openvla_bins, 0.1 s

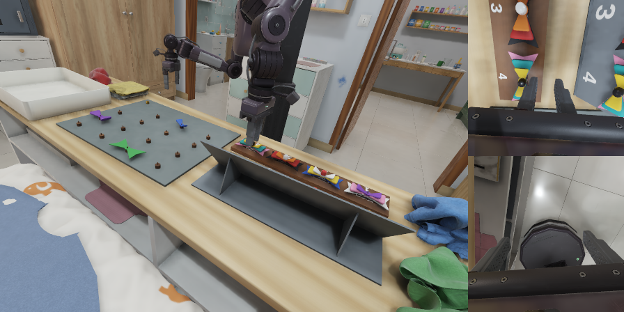R -336 -389 1209, -12 84 53, 23 -50 84, 110. L 55 -50 652, -11 84 53, -55 39 -74, 25. Base. Camera 1157, 12 -84 -53

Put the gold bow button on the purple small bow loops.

128 128 128 128 128 128 255 110 122 134 128 128 128 58 128 128 128
